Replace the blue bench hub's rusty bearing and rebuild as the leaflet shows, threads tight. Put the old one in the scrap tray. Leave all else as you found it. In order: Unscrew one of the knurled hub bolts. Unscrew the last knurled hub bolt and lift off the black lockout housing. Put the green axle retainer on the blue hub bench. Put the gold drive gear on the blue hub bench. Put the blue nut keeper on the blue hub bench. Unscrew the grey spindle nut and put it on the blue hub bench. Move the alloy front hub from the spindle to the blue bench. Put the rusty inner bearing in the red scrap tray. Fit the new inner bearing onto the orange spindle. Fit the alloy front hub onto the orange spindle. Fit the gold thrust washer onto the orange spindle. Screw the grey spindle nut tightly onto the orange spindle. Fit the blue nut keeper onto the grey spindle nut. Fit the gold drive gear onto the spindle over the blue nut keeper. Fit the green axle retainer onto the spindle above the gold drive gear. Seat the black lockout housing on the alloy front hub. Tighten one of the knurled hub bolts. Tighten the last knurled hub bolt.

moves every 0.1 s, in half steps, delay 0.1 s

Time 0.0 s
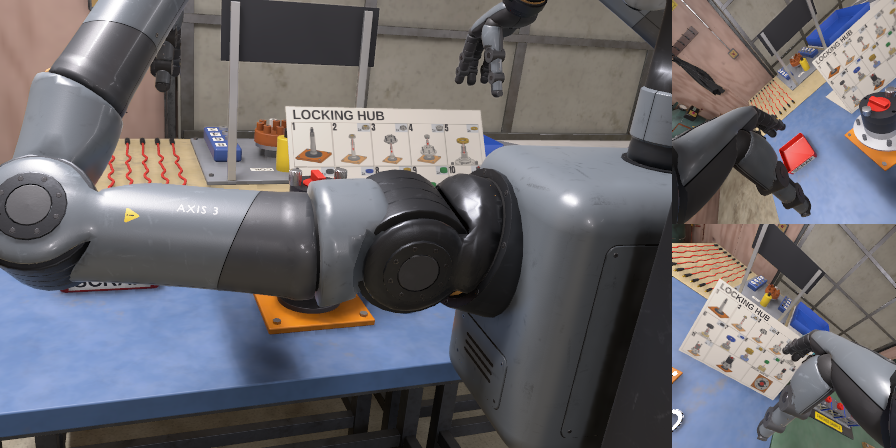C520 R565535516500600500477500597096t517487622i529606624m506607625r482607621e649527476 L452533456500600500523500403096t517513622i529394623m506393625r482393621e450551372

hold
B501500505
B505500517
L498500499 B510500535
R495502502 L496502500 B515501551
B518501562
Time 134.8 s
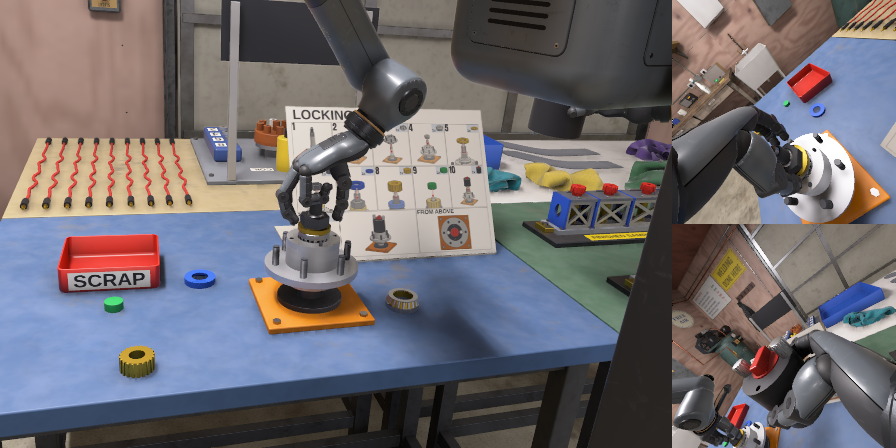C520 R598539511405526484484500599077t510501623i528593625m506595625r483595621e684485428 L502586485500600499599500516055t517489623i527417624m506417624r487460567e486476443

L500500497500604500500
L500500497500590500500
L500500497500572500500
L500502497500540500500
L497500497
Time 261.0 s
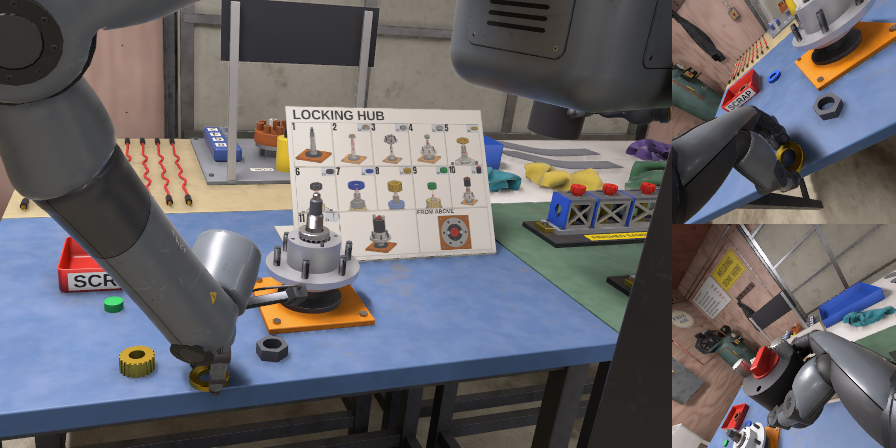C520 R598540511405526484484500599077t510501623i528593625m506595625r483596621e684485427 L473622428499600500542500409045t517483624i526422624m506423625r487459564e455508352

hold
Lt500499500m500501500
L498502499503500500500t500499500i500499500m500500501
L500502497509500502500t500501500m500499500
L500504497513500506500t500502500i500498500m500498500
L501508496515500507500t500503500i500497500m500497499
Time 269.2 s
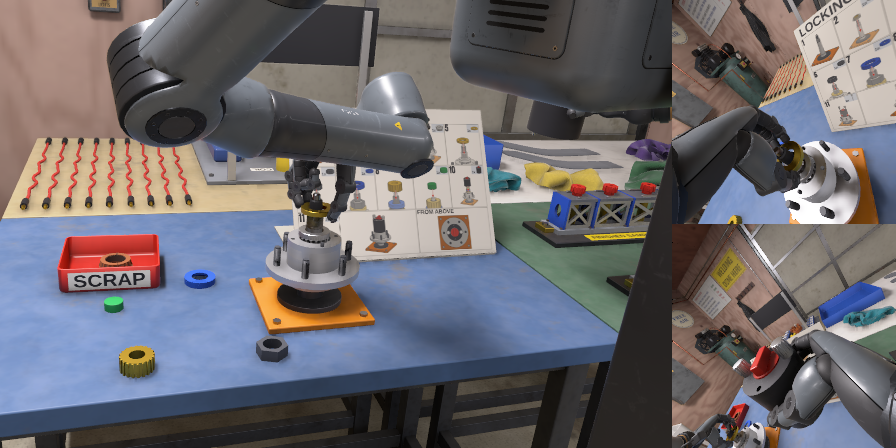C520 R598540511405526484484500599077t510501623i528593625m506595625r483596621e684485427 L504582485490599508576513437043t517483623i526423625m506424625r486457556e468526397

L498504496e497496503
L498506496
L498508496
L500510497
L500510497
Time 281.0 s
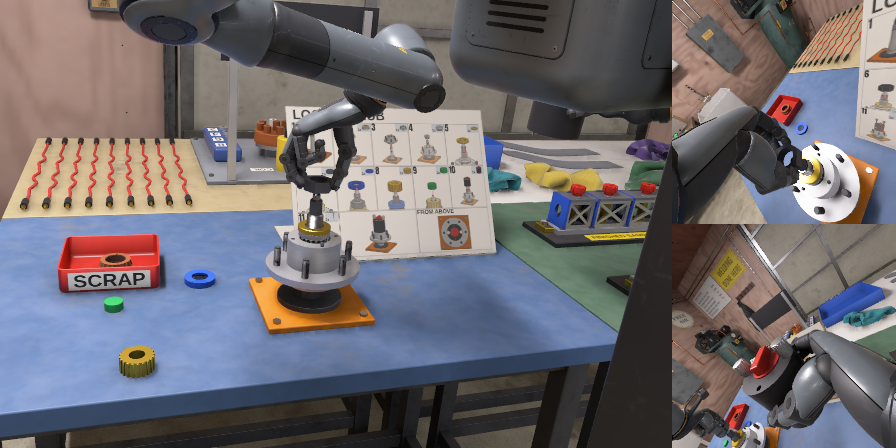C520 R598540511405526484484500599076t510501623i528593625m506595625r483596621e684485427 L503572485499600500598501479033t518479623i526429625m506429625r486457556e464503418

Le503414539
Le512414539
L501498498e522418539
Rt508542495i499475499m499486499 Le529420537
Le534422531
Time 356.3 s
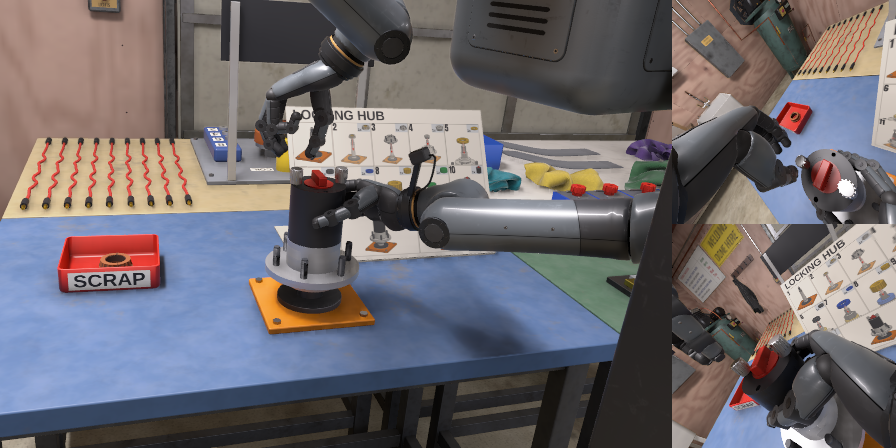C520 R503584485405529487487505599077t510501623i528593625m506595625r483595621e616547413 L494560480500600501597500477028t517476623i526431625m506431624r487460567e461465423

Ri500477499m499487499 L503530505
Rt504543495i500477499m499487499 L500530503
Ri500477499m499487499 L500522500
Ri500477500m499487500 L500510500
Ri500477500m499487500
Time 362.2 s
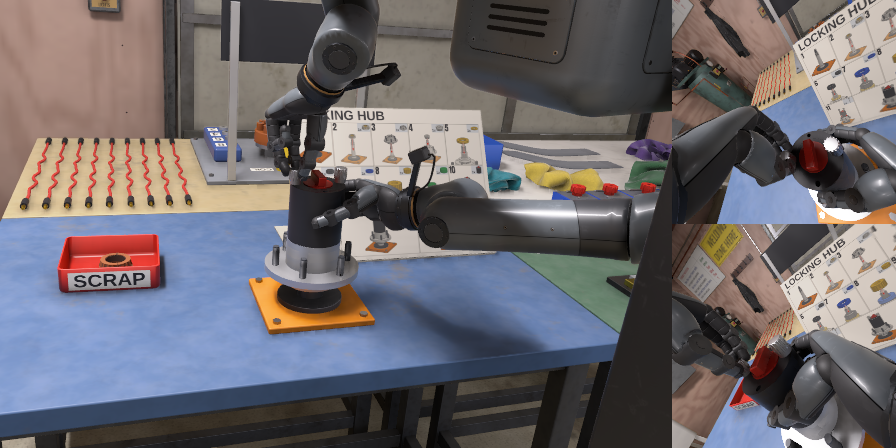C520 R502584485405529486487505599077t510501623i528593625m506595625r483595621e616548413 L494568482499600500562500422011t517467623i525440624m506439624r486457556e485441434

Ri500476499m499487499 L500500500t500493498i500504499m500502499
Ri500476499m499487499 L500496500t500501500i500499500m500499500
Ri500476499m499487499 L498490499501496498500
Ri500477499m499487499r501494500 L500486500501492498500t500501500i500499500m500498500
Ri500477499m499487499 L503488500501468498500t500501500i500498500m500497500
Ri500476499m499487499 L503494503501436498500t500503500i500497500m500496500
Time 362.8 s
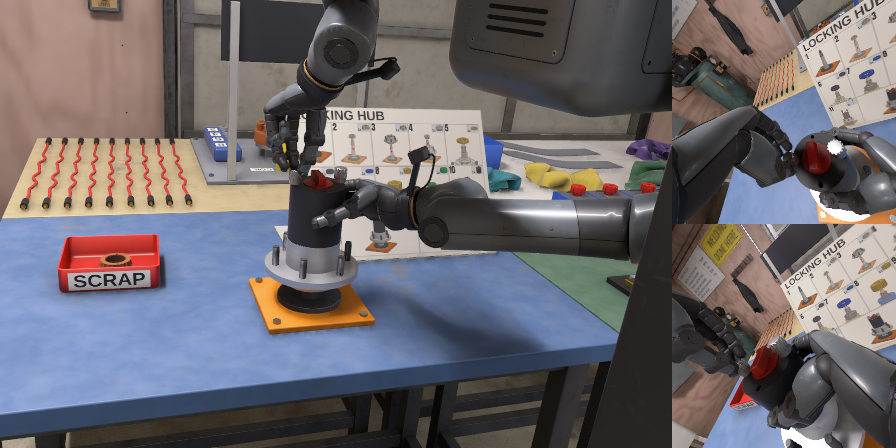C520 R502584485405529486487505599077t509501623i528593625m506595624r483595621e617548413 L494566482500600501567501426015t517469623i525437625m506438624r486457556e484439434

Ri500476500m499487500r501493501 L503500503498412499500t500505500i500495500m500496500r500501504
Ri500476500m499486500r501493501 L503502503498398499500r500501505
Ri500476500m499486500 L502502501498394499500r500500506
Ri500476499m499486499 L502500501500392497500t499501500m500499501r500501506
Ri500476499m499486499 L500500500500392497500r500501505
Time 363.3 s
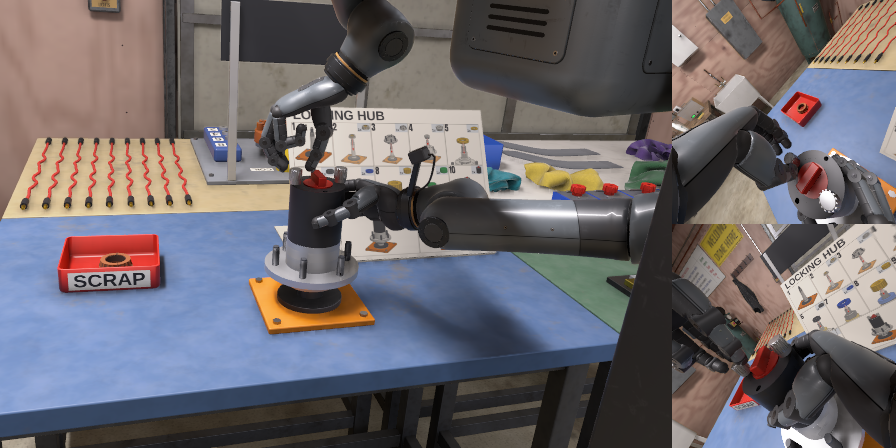C520 R502584485405529486487505599077t510501623i528593625m506595625r483595621e617548413 L494565482499600500600501496024t517473623i525433625m506433624r487458561e486448439

Ri500476499m499486499 L499502502498392499500e495552512
Ri500476499m499487499 L500502503500392500500r500501502
Ri500476499m499487499r501494500 L502500501500392500500
Ri500476499m499487499 L500502500500392497500
Ri500476499m499487499 L497502500501392498500
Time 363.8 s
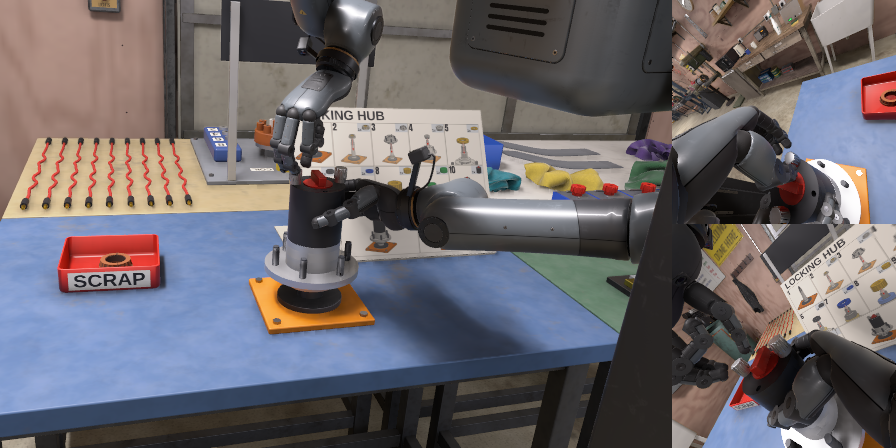C520 R502584485405529486487505599077t510501623i528593625m506595625r483595621e617548413 L494565482500600500544500590025t517474623i525432625m506433625r487460566e483463441

Rt505542495i500476499m499487499r501493501 L497500500501392498500
Ri500476499m499487499 L498500499501392498500
Ri500476499m499487499e500500500 L498502499501392498500e448514462
Ri500476499m499487499r501494500 L498502499501392498500
Ri500476499m499487499 L498500499501392498500
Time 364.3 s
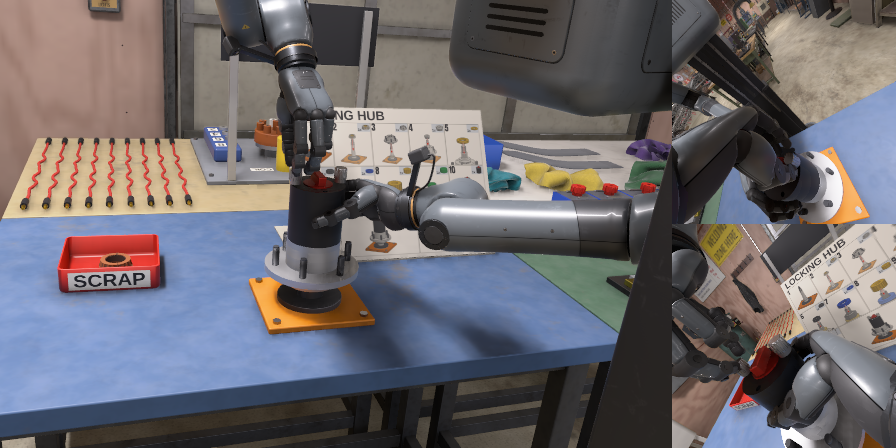C520 R502584485405529486487505599077t510501623i528593625m506595625r483595621e617548413 L494566482499600500445499584025t516474623i525432625m506433625r487460567e472473435

Ri500476499m499487499 L498502499501392498500
Ri500476499m499487499r501493501 L501502498501392498500
Ri500476499m499487499 L501502498501392498500e445480422
Ri500476500m499487500 L503502500501392498500
Ri500476500m499486500r501494501 L503502500503390500500
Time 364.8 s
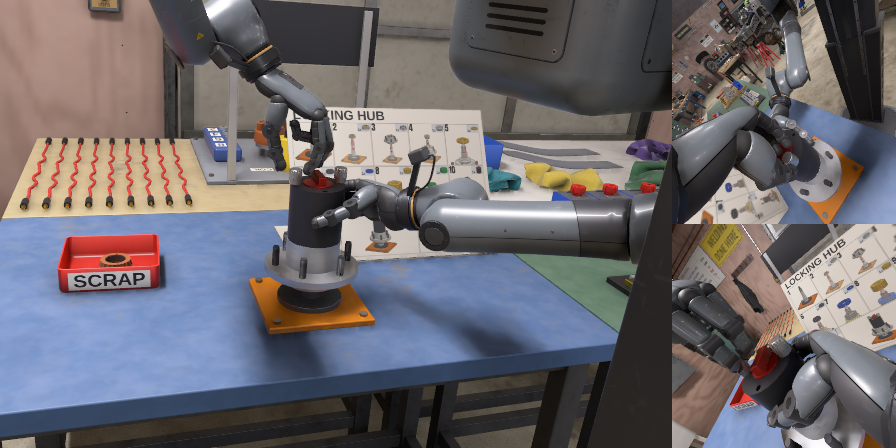C520 R502584485405529486487505599077t510501623i528593625m506595624r483595621e617547413 L494566482500600499400500495025t516474623i525432625m506433625r487460567e455470416

Ri500476499m499486499 L504500498503390500500
Rt504542495i500476499m499486499 L503500500503392500500
Ri500475499m499486499 L506500502503392500500
Ri500475499m499486499 L509500502503392500500
Ri500476499m499486499 L507498504503392500500e529450537
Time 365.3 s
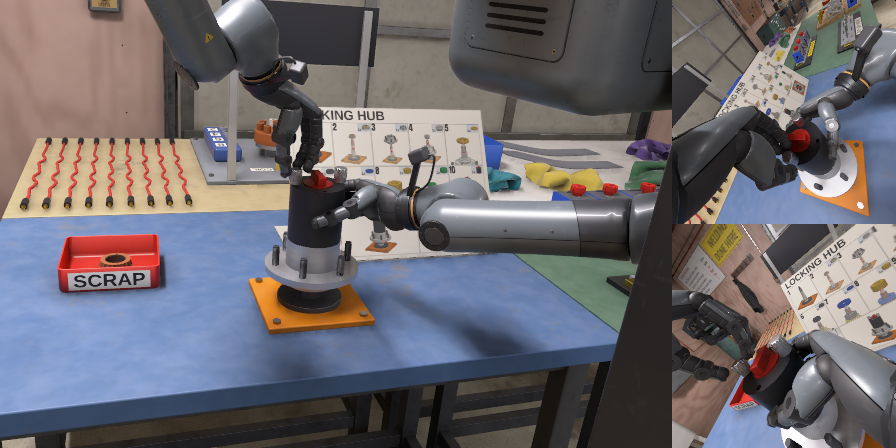C520 R502584485405529486487505599076t510501623i528593625m506595625r483596621e617547413 L494567482501600500454500411025t516474623i525432625m506433625r487460567e450461404

Ri500476499m499486499 L503500503502390501500e515492528
Ri500476499m499486499 L500502497500392503500e499540517
Ri500476499m499486499 L501504493497392503500e501558527
Ri500476499m499486499 L501502496497392503500
Ri500476499m499486499 L504500498499392504500e533542564
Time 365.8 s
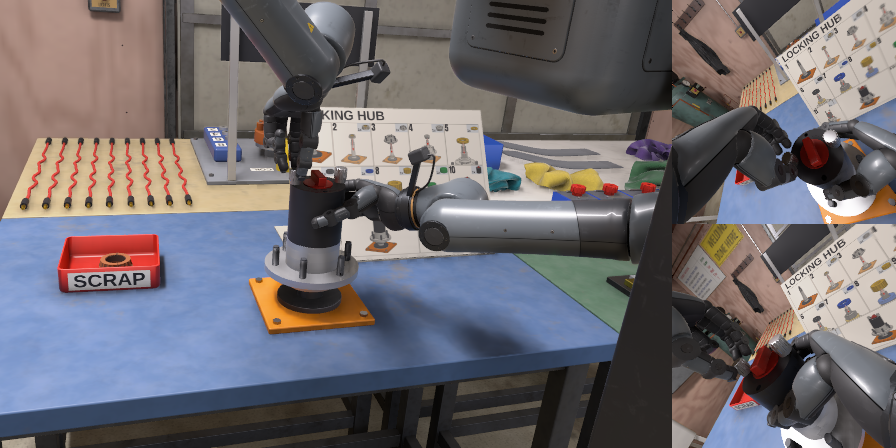C520 R502584485405529486487505599076t510501623i528593625m506595625r483596621e617547413 L494567482502600500554499416025t516474624i525432625m506433625r487460567e453462411

Ri500476499m499486499 L506500500500398503500
Ri500476499m499486499 L504500501499406502500e537540552
Ri500476499m499486499 L503498500497434503500
Ri500476500m499486500 L504496498499472504500
Ri500476500m499486500
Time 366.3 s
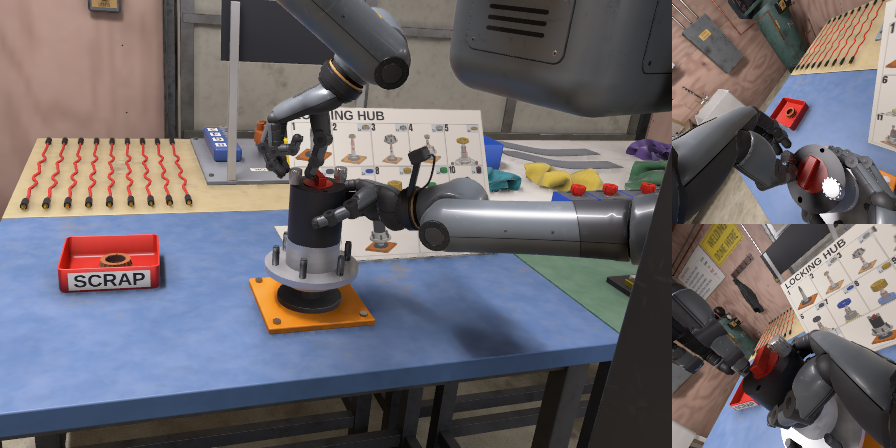C520 R502584485405529486487505599076t510501623i528593625m506595625r483596621e617548413 L494568482500600500598500480025t516474624i525432625m506433625r487460567e461473424

Rt503542495i500476499m499486499
Ri500475499m499486499 Li500501500m500501500
Ri500475499m499486499r501494500 L500500503500502500500t500495500i499505500m500506500
Ri500476499m499486499r501494500
Ri500476499m499486499r501494500 L502500501500506500500i499506500m500506500
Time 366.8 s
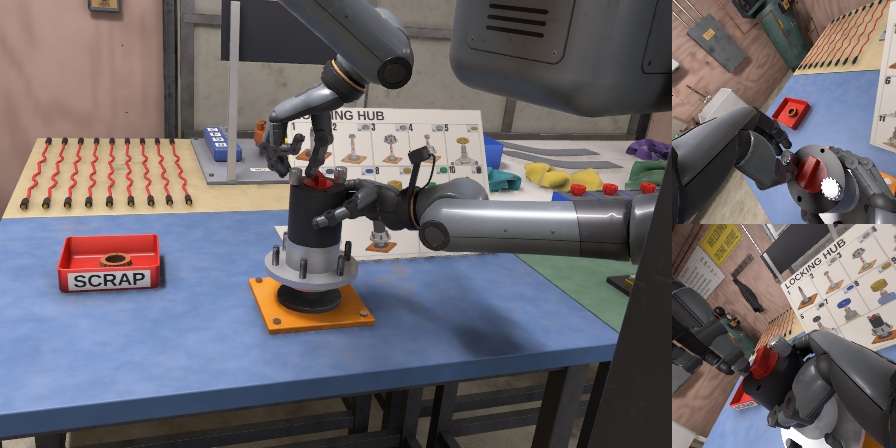C520 R502584485405529486487505599076t510501623i528593625m506595625r483596621e617548413 L495567482500600501598500480020t516472624i525435625m506436625r487460567e461473425

Ri500476499m499486499 L503500500500512500500t500496500i500504500
Ri500476499m499486499r501493501 L502500501500532500500t501497499i500503499m500502499
Ri500476499m499486499r501493501 L502500501500562500500t501489497i500506498m500506497r500499498e482470475
Ri500476499m499486499 L500500500500586500500t502483494i499509497m500509496r500500497
Ri500476500m499486500 L502498501500602500500i499509497m500508496e465464442
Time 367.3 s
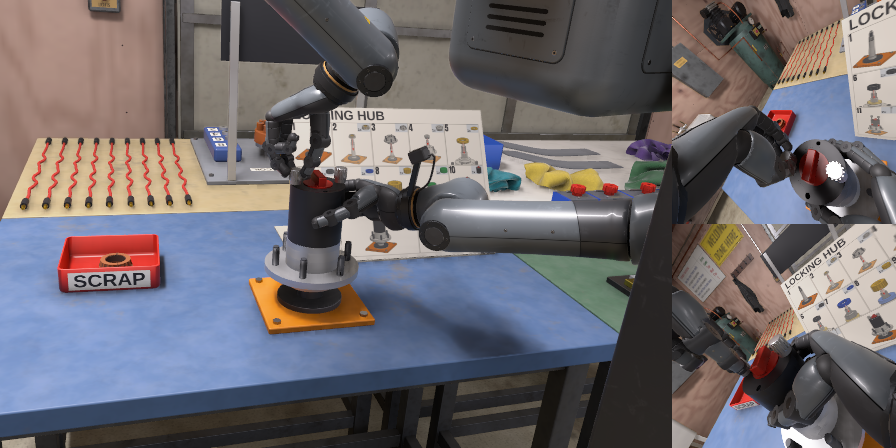C520 R502584485405529486487505599076t510501623i528593625m506595625r483596621e617548413 L495568482500600500585500447012t517467623i525438625m506440624r487460566e459470421

Ri500476499m499486499r501494500 L502498501500608500500t502481493i499510496m500509496r500500497
Ri500476499m499486499 L503498500500608500500t502482493r500500497
Ri500475499m499486499 L500498500500610500500t502481493i499511496m500510496
Ri500476500m499486500r501493501 L502498501500610500500r500500497
Ri500476500m499486500r501493501 L502498501500610500500
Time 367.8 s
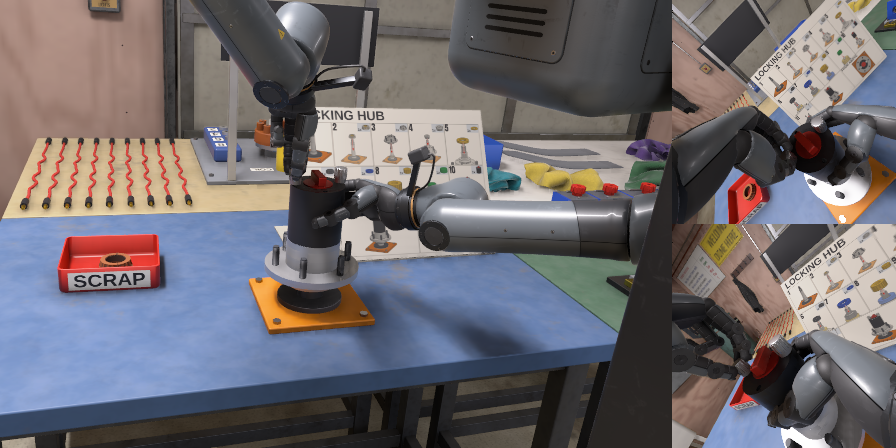C520 R502584485405529486487505599076t510501623i528593625m506595625r483596621e617548413 L494568482499600500499500400010t517466623i525439624m506440624r487460561e450463405

Ri500476499m499486499r501493501 L503498503501610498500
Ri500475500m499486499 L503498503498608499500i499510497m500509496r500499498
Ri500475500m499486499 L502498501498608499500t502482494r500499498e518506544
Ri500475499m499486499r501494501 L503498503498610499500
Ri500476499m499486499 L503498503497610500500t501484494i499509497m500508496r500499498
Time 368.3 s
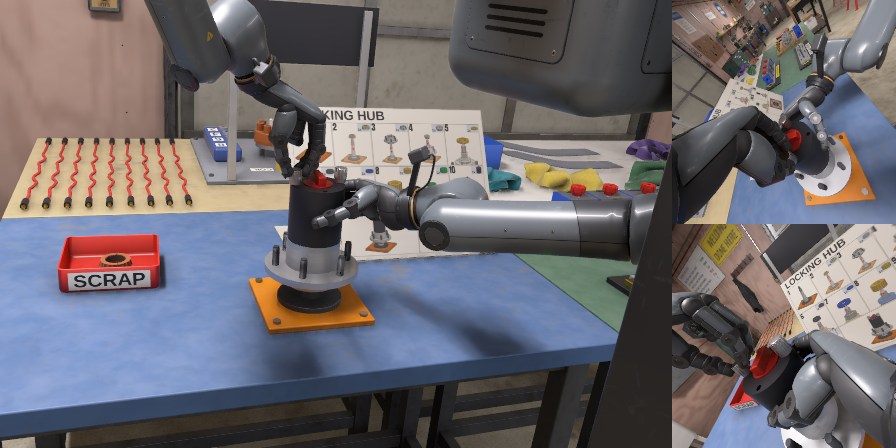C520 R502584485405529486487505599076t509501623i528593625m506595625r483596621e617548413 L494568482499600501413500451010t517467623i525439624m506441624r487459558e452461408

Ri500475499m499486499 L503498503497608500500t501485495m500507497
Ri500476499m499486499r501494500 L504498501499608502500t501486496i499508498r500499499e543536567
Ri500476499m499486499r501494500 L504498501499608502500
Ri500476499m499486499r501494500 L504500501497608500500r500499500
Ri500476499m499486499 L504500501499610502500t501486496i499507498m500506498
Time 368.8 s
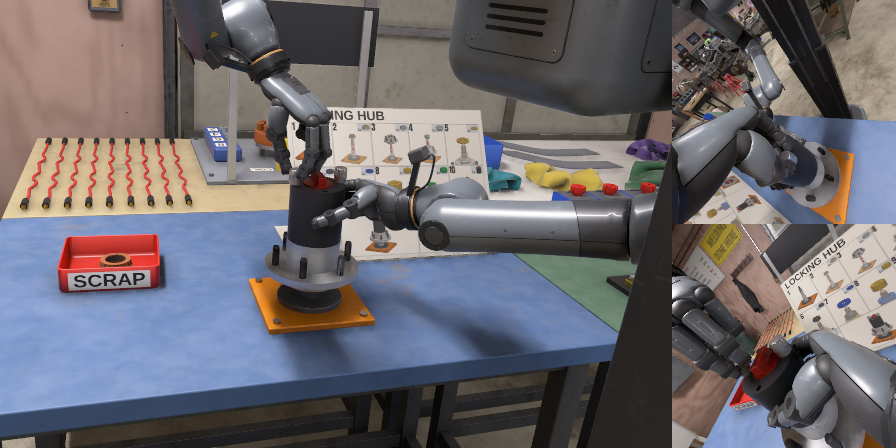C520 R502584485405529486487505599076t509501623i528593625m506595625r483596621e617548413 L494568482500600501414499550011t517467623i525439625m506441624r486458556e463469426

Ri500476499m499486499r501493501 L504500501499610502500t501488496i500506498m500505498
Ri500476499m499486499 L504500501499608502500t501489497i500505498e553504539
Ri500476499m499486499 L504500501499608502500t500490497m500504498
Ri500476499m499486499r501494500 L504500501499610502500t500491497
Rt504542496i500476500m499486500 L506500500499610502500t500490497
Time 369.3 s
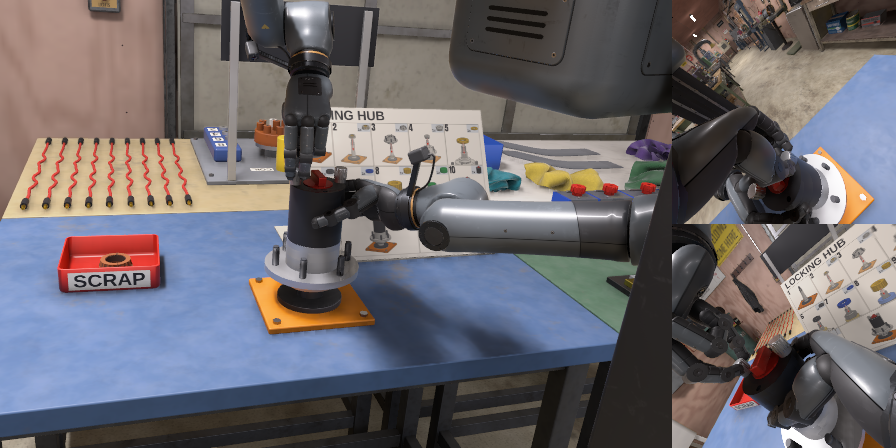C520 R502584485405529486487505599076t509501623i528593625m506595625r483596621e617548413 L494568482500600501489499599011t517468623i525439625m506441625r486457556e478471439

Ri500476500m499486500 L506500500502608501500t500489497
Ri500476499m499486499r501493501 L506500500502608501500t501487496i500506498m500505498
Ri500476499m499486499r501493501 L504498498500610500500t501486496i499507498m500506498
Ri500476499m499486499r501493501 L504498498500610500500m500506497
Ri500476499m499487499r501494500 L504498498500610500500
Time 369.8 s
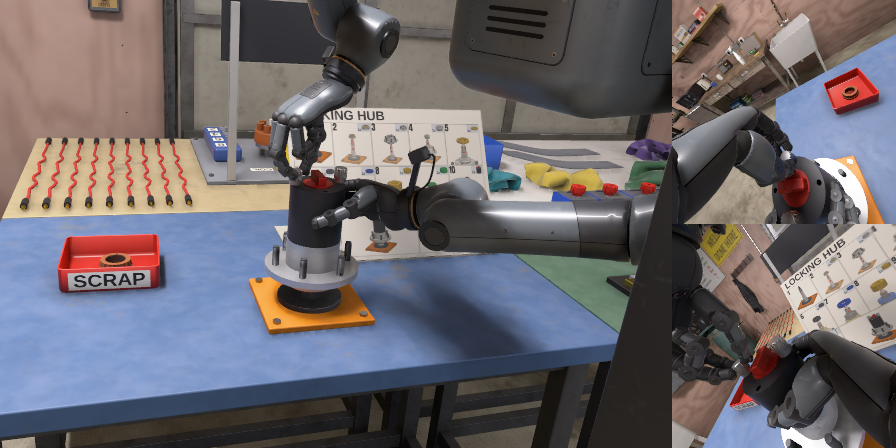C520 R502584485405529486487505599077t509501623i528593625m506595625r483595621e617548413 L494568482500600500586500550011t517467623i525439625m506440625r486457556e486459442

Ri500476499m499487499 L503498500499610502500
Ri500476499m499487499 L503500500500608503500t500488496
Ri500476499m499487499r501493501 L503498500502608501500m500506498e507446482
Ri500476499m499487499r501493501 L503498500500602500500
Ri500476499m499487499r501493501 L501500498500592500500e472474474
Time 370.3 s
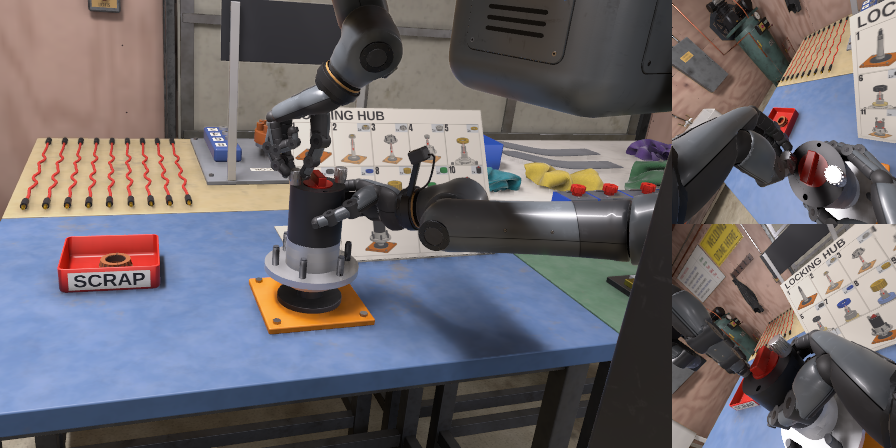C520 R502584485405529486487505599077t509501623i528593625m506595624r483595621e617548413 L494568482500600500587500451011t516467623i525439625m506440625r486457556e488444438

Ri500476499m499487499r501494500 L501498498500564500500t501489497i500507498
Ri500476500m499487500 L501498498500526500500e482498487
Ri500476500m499487500 Lt501490497
Ri500476500m499487500r501493501
Ri500476499m499487499r501493501 Lt501491497i500506498m500506497
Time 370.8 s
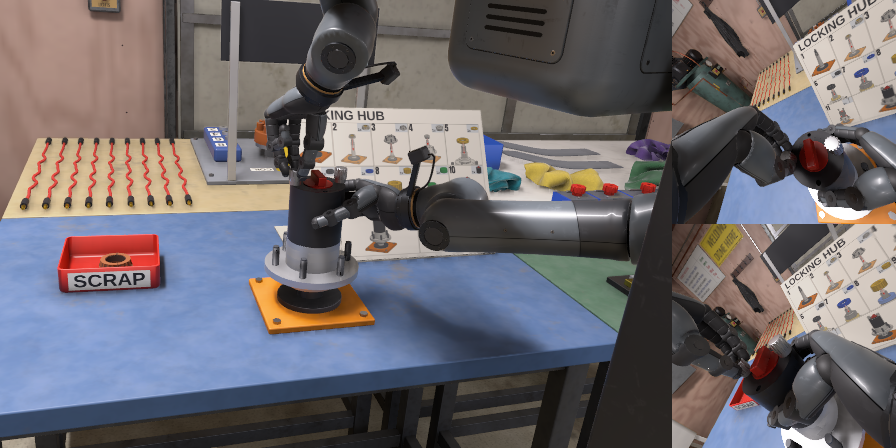C520 R502584485405529486487505599077t509501623i528593625m506595625r483595621e617548413 L494568482500600500562500422011t516467623i525438625m506440625r486457556e483441434

Ri500476499m499487499 L502500501
Ri500476499m499487499r501494500 Lt500494498i500504498m500504498
Ri500476499m499487499 L500498500t500498500i500501500m500501500
Ri500476499m499487499 L499496502t500501500i500499500m500499500
Ri500476499m499487499r501493501 L500490503500492500500t500501500i500499500m500499500
Ri500476499m499487499 L500486503500482500500t500502500i500498500m500498500
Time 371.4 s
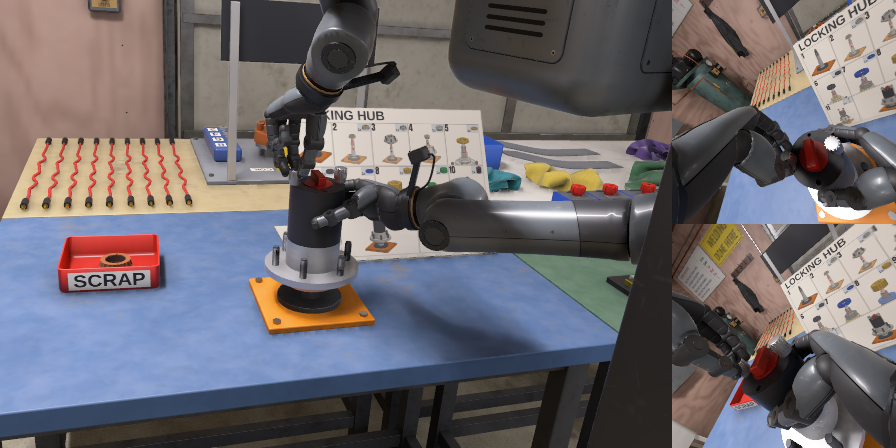C520 R502584485405529486487505599077t509501623i528592625m506595625r483595621e617548413 L494568482500600500562500422013t516467623i525437625m506439625r486457556e483441434

Ri500476499m499487499 L500490500500452500500t500502500i500498500m500498500
Ri500476499m499487499r501494500 L500498500500422500500t500505500i500495500m500494500r500501502
Ri500476499m499487499 L500502503500404500500r500502506
Ri500476499m499487499 L500500503500396500500r500503507
Ri500476499m499487499 L502500501498392499500i500499500m500499500r500502506
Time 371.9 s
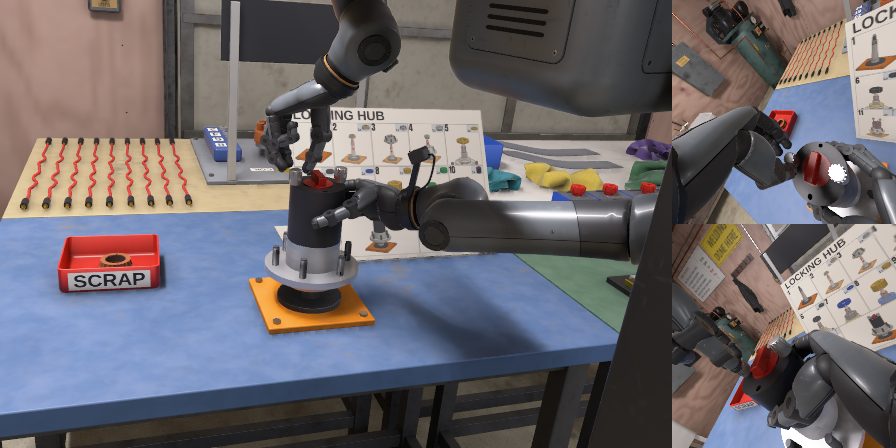C520 R502584485405529486487505599077t509501623i528593625m506595625r483595621e617548413 L494566482500600501594500465023t516472623i525433625m506433625r487458559e485445437

Ri500476499m499487499r501493501 L500500500500390497500r500501505
Ri500476499m499487499 L500502500501392498500r500500503
Ri500476499m499487499 L500502500500392500500e495556512
Ri500476499m499487499r501494501 L500500500498392499500
Ri500476499m499487499 L499500502500392497500r500500501
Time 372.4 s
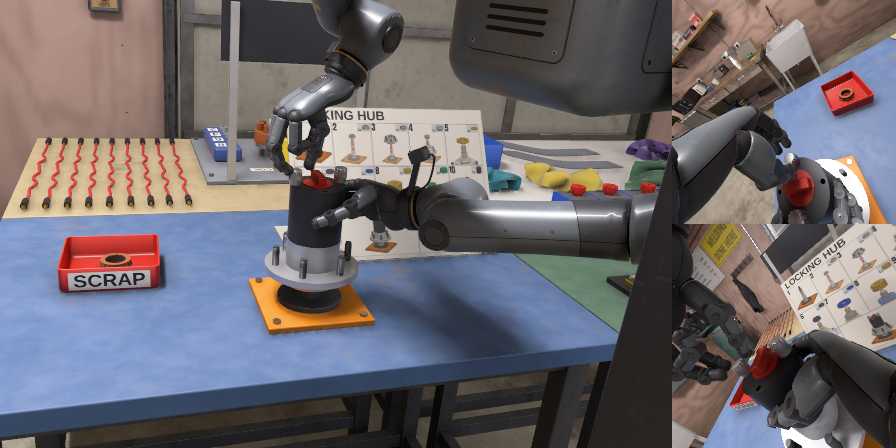C520 R502584485405529486487505599077t509501623i528593625m506595625r483595621e617548413 L494566482499600501577500564025t516473623i525432625m506432625r487460566e484460441

Ri500476499m499487499 L499502502500392497500
Ri500476499m499487499 L498502499501392498500
Ri500476499m499487499 L498500499500392500500e458528475
Ri500476499m499487499 L500500500500392500500
Rt505542495i500476499m499487499 L500502500501392498500
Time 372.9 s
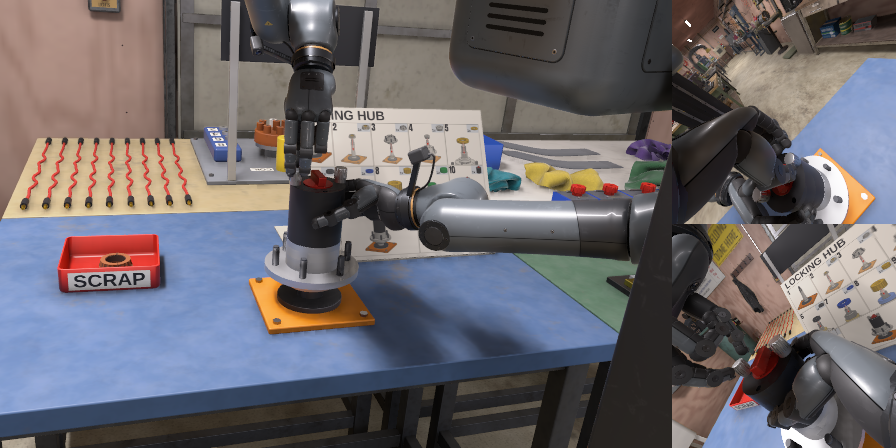C520 R502584485405529486487505599077t509501623i528593625m506595624r483595621e617547413 L494566482500600500484500599025t516474623i525432625m506432625r487460567e476472438

Ri500476499m499487499 L498502499501392498500
Ri500476499m499487499 L498500499501392498500e436490436
Ri500476500m499487500 L500500500501392498500
Ri500476500m499487500 L501502498501392498500
Ri500476499m499487499r501494500 L501502498503392500500
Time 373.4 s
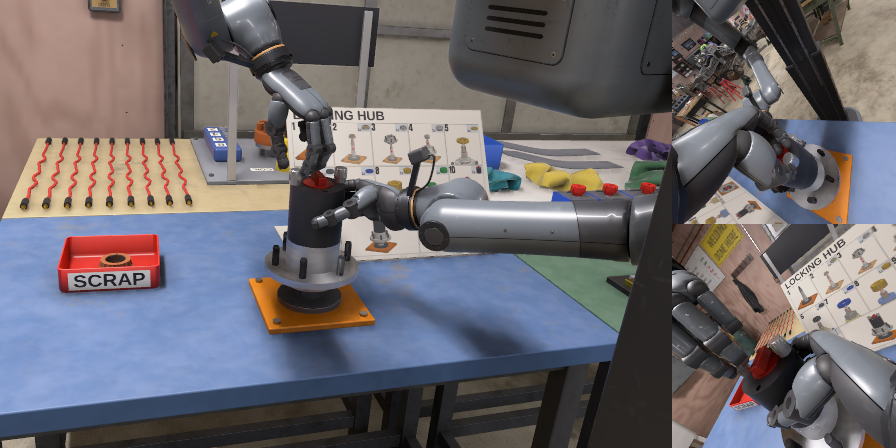C520 R502584485405529486487505599076t510501623i528593625m506595625r483595621e617548413 L494566482500600499407500536025t516474623i525432625m506432625r487460567e460473423

Ri500475499m499486499 L503502500503392500500
Ri500475499m499486499 L503500500503390500500
Ri500476499m499486499 L503500500503392500500
Ri500476499m499486499 L507500501503392500500
Ri500476499m499486499 L509500502503392500500
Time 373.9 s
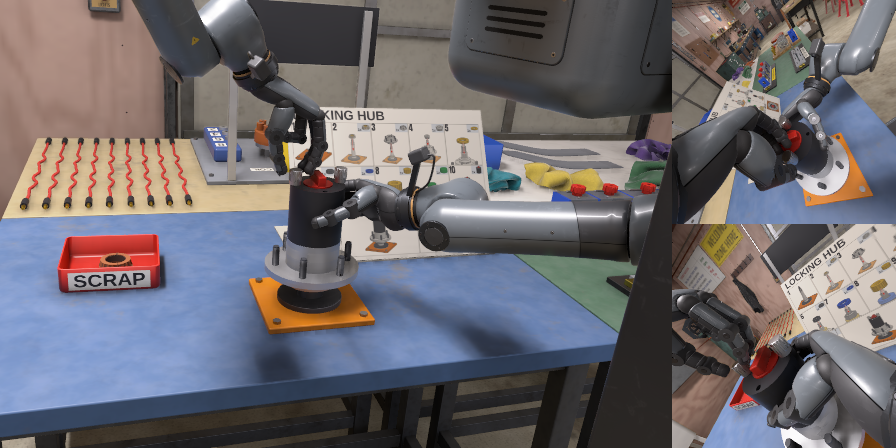C520 R502584485405529486487505599076t510501623i528593625m506595625r483596621e617548413 L494567482500600499422499438025t516474623i525432625m506432625r487460567e449466404

Ri500476499m499486499 L507498504503392500500e532434540
Ri500476499m499486499 L505498504503392500500e529460543
Rt504542496i500476500m499486500 L501502498502392501500e511510527
Ri500476500m499486500 L500504494499390504500e496554517
Ri500476499m499486499r501493501 L501504493497392503500
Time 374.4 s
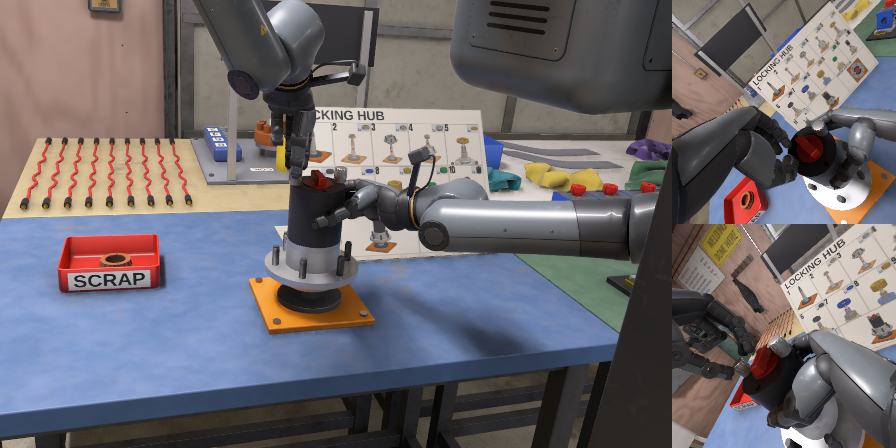C520 R502584485405529486487505599077t510501623i528593625m506595624r483595621e616547413 L495567483502600501504501400025t516474623i525432625m506432625r487460567e454456410

Ri500475499m499486499 L504502495499392502500e528540560
Ri500475499m499486499 L507500501499394502500
Ri500476499m499486499r501494500 L507500501497402503500e538538558
Ri500476499m499487499 L504500498497418503500
Ri500476499m499487499 L503496500499454504500
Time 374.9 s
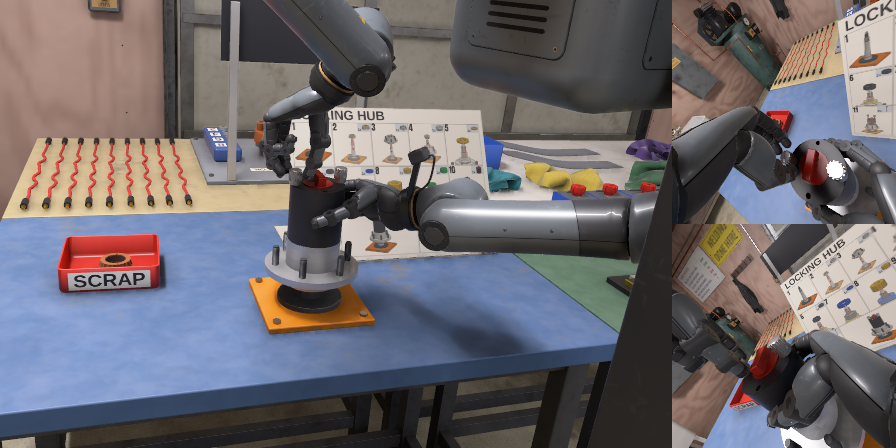C520 R502584485405529486487505599077t510501623i528593625m506595625r483595621e616547413 L494568482502600501588499452025t516474623i525432625m506432625r487460567e460469422

Ri500476499m499487499r501493501 L503498500500486503500
Ri500476500m499487500
Ri500476500m499487500
Rt503542495i500476499m499487499r501494500
Ri500476499m499486499 Li500501500m500502500
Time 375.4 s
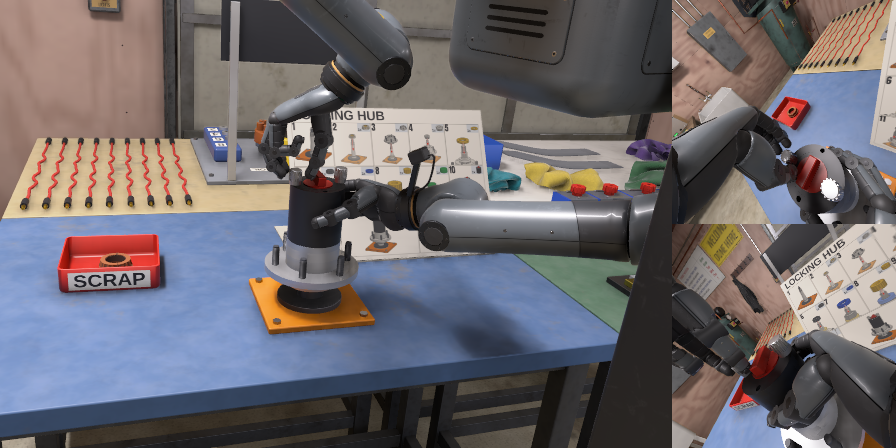C520 R502584485405529487487505599077t510501623i528593625m506595625r483595621e617548413 L495568482500600501598500480025t516474623i525432625m506432625r487460567e462472425

Ri500476499m499486499 Lt501496501i499506500m500506500
Ri500476499m499487499r501493501 L500498503
Ri500476499m499487499r501493501 L500498503500502500500t501496500i499506500m500506500
Ri500476499m499487499r501493501 L502500501500504500500t500494500i499506500m500506500
Ri500476500m499487500 L502500501500506500500t500494500i500504500
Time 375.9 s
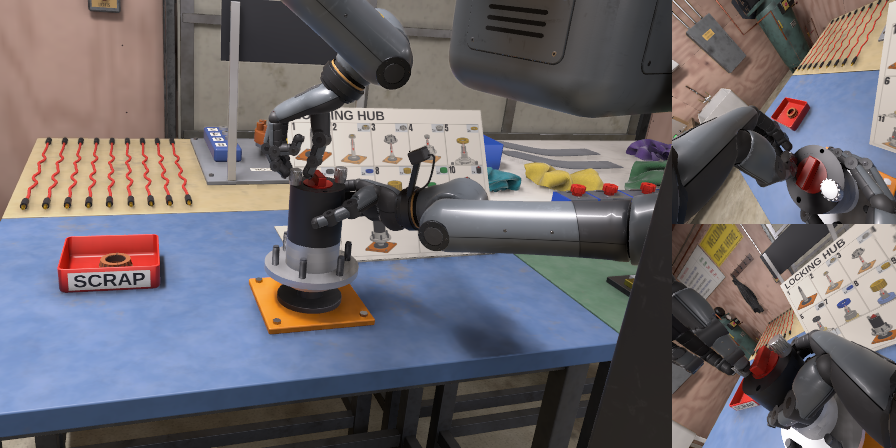C520 R502584485405529486487505599077t510501623i528593625m506595624r483595621e617548413 L494568482500600501598500479015t517470624i525437625m506438625r487460567e462472425

Ri500476500m499487500 L502500501500508500500t500497500i500501499m500501499
Ri500476500m499487500r501494501 L503500500500530500500t502486495i499509497m500508496r500500498e491480489
Ri500475499m499486499e502498501 L502500501500562500500t503475489i499515494m500514493r500500497
Ri500475499m499486499 L500500500500586500500t502481493i499513496m500511495
Ri500475499m499486499 L500500500500602500500i499511496r500500497e464468441
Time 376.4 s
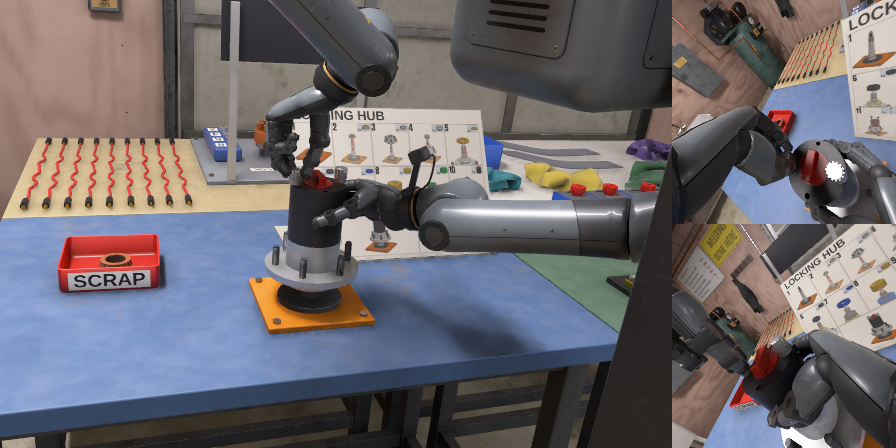C520 R502584485405529486487505599077t510501623i528593625m506595625r483596621e616547413 L495568482500600500585500447010t517467623i525440625m506441625r487460565e460468422

Ri500475499m499486499 L500500500500608500500t502478492i499513496m500511495r500500497
Ri500475499m499486499 L502500501500610500500t503475490i499514495m500512494e462486427
Ri500476499m499486499r501494500 L502500501500610500500t503474489r500500497
Ri500476499m499486499r501494500 L500500500500610500500t503475490r500500497
Ri500476499m499486499 L502500501500610500500
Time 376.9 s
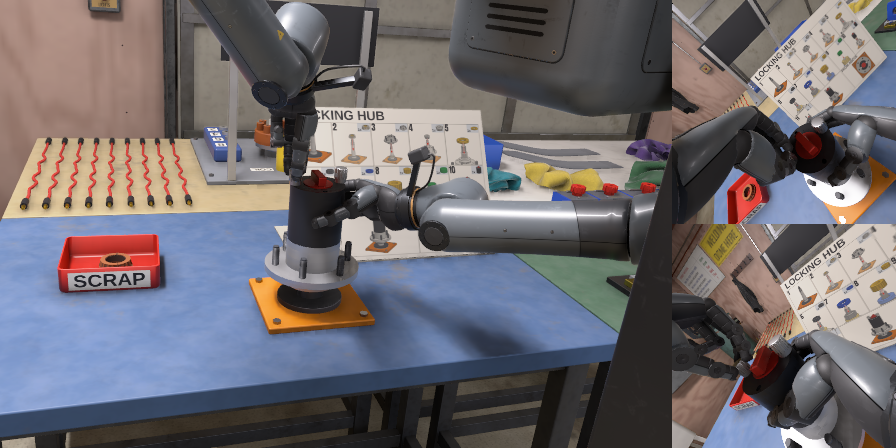C520 R502584485405529486487505599076t510501623i528593625m506595624r483596621e617548413 L494568482500600500499500400010t517467623i525440625m506441625r487460561e450462405

Ri500476500m499486500 L502498501500608500500t503476490r500499497
Ri500476500m499486500r501493501 L502500501500608500500e509504523
Ri500476499m499486499 L502500501498610499500t502477491i499513495
Ri500475499m499486499 L502500501497610500500
Ri500475499m499486499r501494501 L502500501497608500500m500511495r500498499
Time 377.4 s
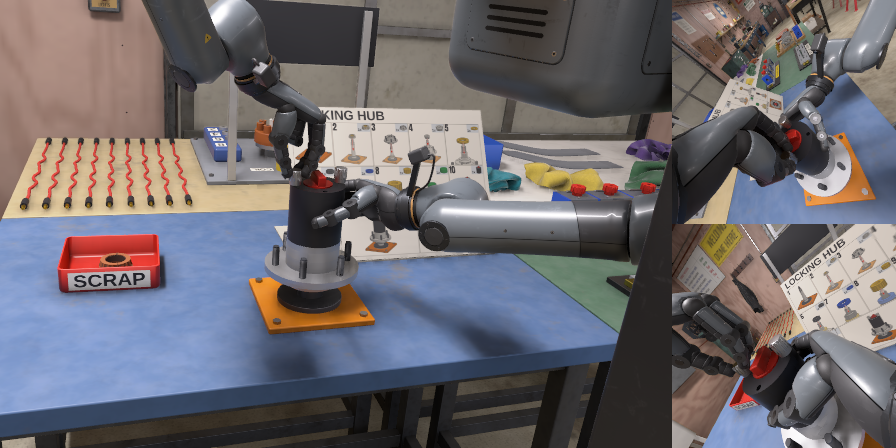C520 R502584485405529486487505599076t510501623i528593625m506595625r483596621e617548413 L494568482500600501413500451010t517467623i525440625m506441625r487459557e452462408

Ri500476499m499486499 L502500501499608502500
Ri500476499m499486499 L503498503500608500500
Ri500476499m499486499r501494500 L503498503499608502500
Ri500476500m499486500 L503500503499608502500
Ri500476500m499486500r501494500 L503500503499610502500e557526556
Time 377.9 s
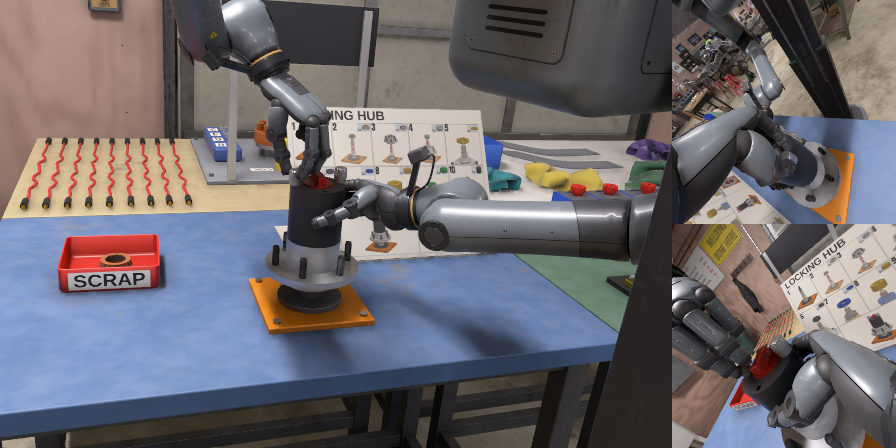C520 R502584485405529486487505599076t509501623i528593625m506595625r483596621e617548413 L494568482500600501414500550010t517467623i525440625m506441625r486457556e463469426

Ri500476500m499486500 L504498501499610502500
Ri500475499m499486499 L504498501499608502500
Ri500475499m499486499 L504500501500608503500
Ri500476499m499486499r501493501 L504498501500610503500
Ri500476499m499486499 L504498501500610503500
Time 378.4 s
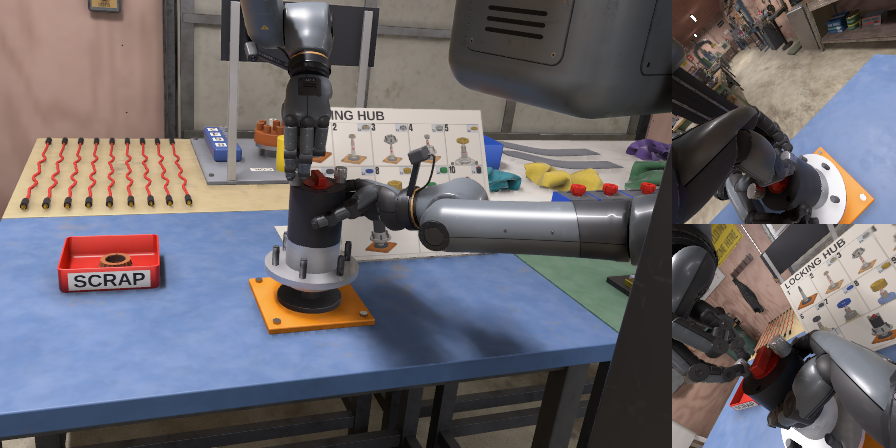C520 R502584485405529486487505599076t509501623i528593625m506595625r483596621e617548413 L494568482500600500500500600010t517467623i525440625m506441625r486457556e478471439

Ri500476499m499486499 L504498501502608501500
Ri500476499m499487499r501494500 L503498500500610500500
Ri500476499m499487499 L503498500500610500500e527438502
Ri500476499m499486499 L503498500500608500500
Ri500476499m499486499 L503498500500608503500
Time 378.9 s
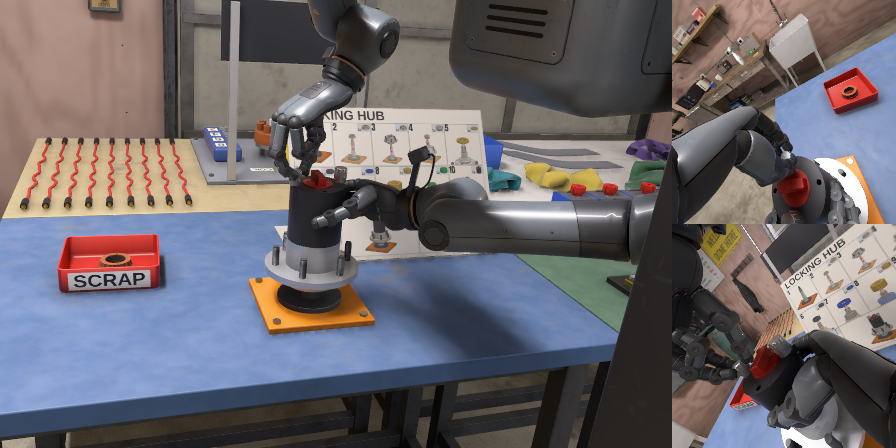C520 R502584485405529486487505599076t509501623i528593625m506595625r483596621e617548413 L494568482500600500587500550010t517467623i525440625m506441625r486457556e487458442

Ri500476500m499486500r501493501 L503498500502608501500
Rt504542496i500476500m499486500 L503498500500608500500
Ri500476499m499486499 L501498498499608502500e492454478
Ri500475499m499486499 L503498500499602502500e475468474
Ri500475499m499486499r501494500 L502498501500592500500
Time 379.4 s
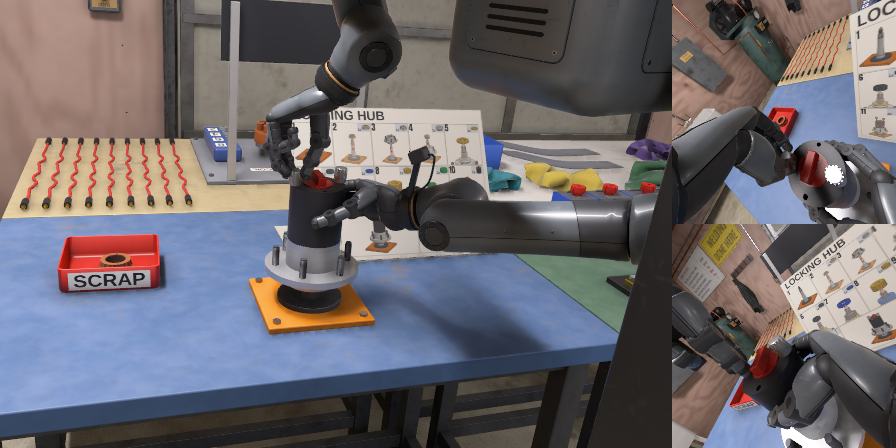C520 R502584485405529486487505599077t510501623i528593625m506595625r483596621e617548413 L494568482500600500587500451010t517467623i525440625m506441625r486457556e489444438

Ri500476499m499487499 L503498500501564498500
Ri500476499m499487499
Ri500476499m499487499r501493501 L502498501500504500500
Ri500476500m499487500
Ri500476500m499487500 Lt503478492
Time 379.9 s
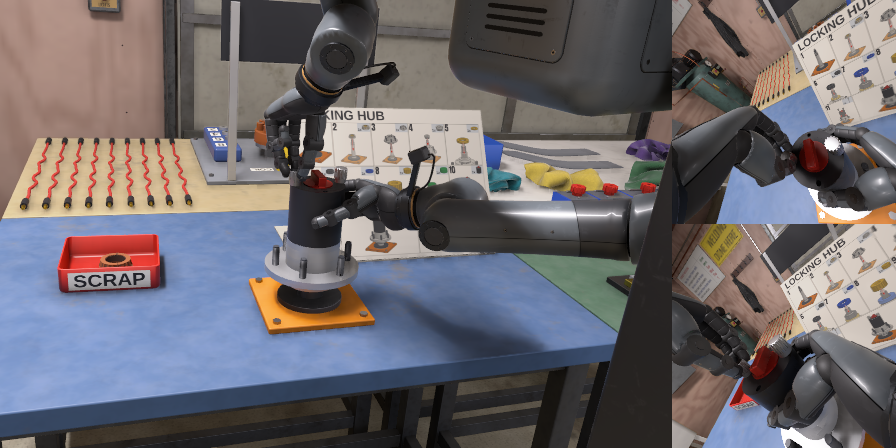C520 R502584485405529486487505599077t510501623i528593625m506595624r483595621e617548413 L494568482500600500562500421010t517467623i525440625m506441625r486457556e485440435

Ri500476500m499487500r501494500 Lt501489497i500506498m500505498
Ri500476499m499487499 L500496500t500501500i500499500m500500501
Ri500476499m499486499 L500492500500496500500m500499500
Ri500476499m499486499 L502486501500490500500t500501500i500499500m500499500
Ri500476499m499487499r501493501 L502486501500470500500t500502500i500499500m500498499
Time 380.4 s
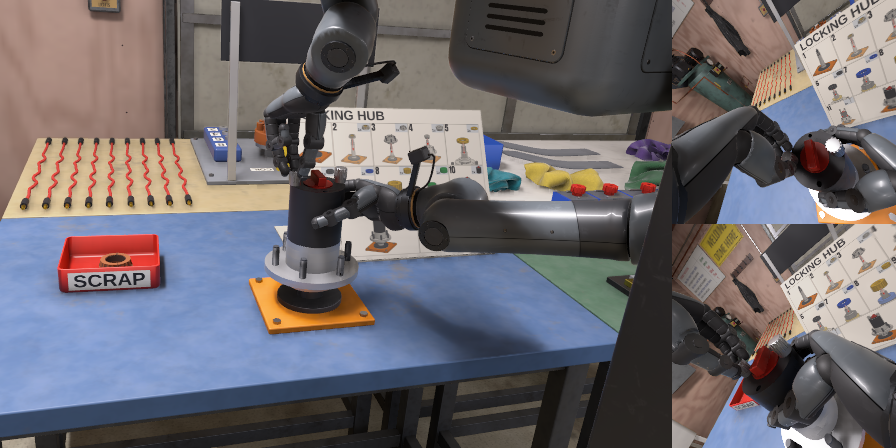C520 R502584485405529486487505599077t510501623i528593625m506595625r483595621e617548413 L494568482500600500563500422013t517469624i525438625m506439626r486457556e485440434

Ri500476499m499487499 L500494500500444500500t500503500i500497500m500497499
Ri500476499m499487499 L500500500500418500500t500505500i501494500m500493499r500502504
Ri500476499m499486499r501494501 L502500501500400500500r500501505
Ri500476499m499487499 L502502501498394499500i500497500r500501505
Ri500476499m499487499 L500502500498392499500m500499500r500501506
